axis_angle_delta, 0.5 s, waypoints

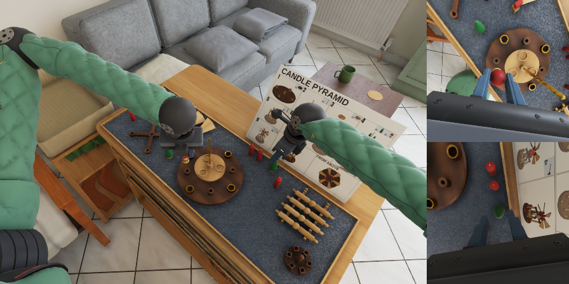R 772 -20 860, 0 21 -98, 100 -1 0, 37. L 548 185 926, 15 13 -98, 65 -76 0, 28. Camera 244 -160 1566, 48 38 -79, 63 -77 2

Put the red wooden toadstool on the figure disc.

right position: 0.0 0.1 0.0; rotation: -0.28 -0.91 -0.32 0.1
left position: 2.7 -4.5 -4.1; rotation: 0.03 -0.06 -1.00 11.7; gripper: 0.0
